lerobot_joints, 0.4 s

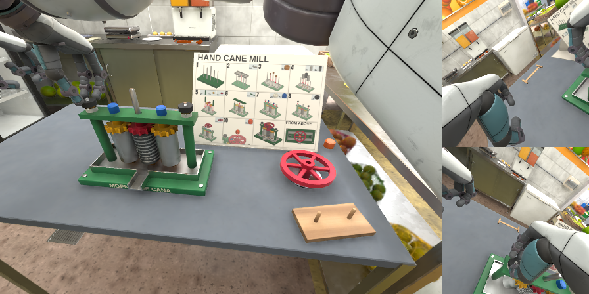R joints 154 -15 -91 73 81 -92 94, 680 393 225, -4 2 -100, 99 -13 -4, 17, tips 19 38 153, 33 71 153, 9 81 155. L joints -9 101 63 86 102 -69 -9, 742 616 215, 0 0 -100, -97 26 0, 17, tips 25 -32 134, 25 -84 136, 9 -54 93. Torso joints 233. Base. Head 8 36. Camera 279 11 394, 80 11 -59, 13 -99 0
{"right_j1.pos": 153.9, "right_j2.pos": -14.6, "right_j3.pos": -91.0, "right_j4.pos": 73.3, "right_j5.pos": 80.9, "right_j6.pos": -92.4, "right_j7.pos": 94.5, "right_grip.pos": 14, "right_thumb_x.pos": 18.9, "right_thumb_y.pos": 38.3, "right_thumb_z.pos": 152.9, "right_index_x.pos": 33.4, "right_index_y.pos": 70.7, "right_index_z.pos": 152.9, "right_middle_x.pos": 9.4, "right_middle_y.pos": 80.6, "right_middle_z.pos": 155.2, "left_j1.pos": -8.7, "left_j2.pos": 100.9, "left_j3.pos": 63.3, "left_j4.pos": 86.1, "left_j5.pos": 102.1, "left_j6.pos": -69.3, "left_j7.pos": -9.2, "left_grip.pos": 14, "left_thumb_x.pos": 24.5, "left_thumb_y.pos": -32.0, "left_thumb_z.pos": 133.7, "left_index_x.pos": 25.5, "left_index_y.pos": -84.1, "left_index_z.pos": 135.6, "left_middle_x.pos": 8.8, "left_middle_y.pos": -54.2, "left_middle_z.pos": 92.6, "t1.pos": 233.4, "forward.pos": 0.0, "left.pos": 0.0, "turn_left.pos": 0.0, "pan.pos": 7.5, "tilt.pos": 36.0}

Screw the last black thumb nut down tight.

{"right_j1.pos": 153.9, "right_j2.pos": -14.6, "right_j3.pos": -91.0, "right_j4.pos": 73.3, "right_j5.pos": 80.9, "right_j6.pos": -92.3, "right_j7.pos": 94.5, "right_grip.pos": 10, "right_thumb_x.pos": 21.7, "right_thumb_y.pos": 40.4, "right_thumb_z.pos": 152.4, "right_index_x.pos": 33.4, "right_index_y.pos": 76.2, "right_index_z.pos": 154.1, "right_middle_x.pos": 9.2, "right_middle_y.pos": 77.4, "right_middle_z.pos": 153.6, "left_j1.pos": -8.7, "left_j2.pos": 100.9, "left_j3.pos": 63.3, "left_j4.pos": 86.1, "left_j5.pos": 102.2, "left_j6.pos": -69.2, "left_j7.pos": -9.2, "left_grip.pos": 14, "left_thumb_x.pos": 24.6, "left_thumb_y.pos": -32.1, "left_thumb_z.pos": 133.7, "left_index_x.pos": 25.6, "left_index_y.pos": -85.0, "left_index_z.pos": 135.7, "left_middle_x.pos": 8.8, "left_middle_y.pos": -54.4, "left_middle_z.pos": 91.9, "t1.pos": 233.4, "forward.pos": -0.2, "left.pos": 0.0, "turn_left.pos": 0.0, "pan.pos": 7.7, "tilt.pos": 36.0}
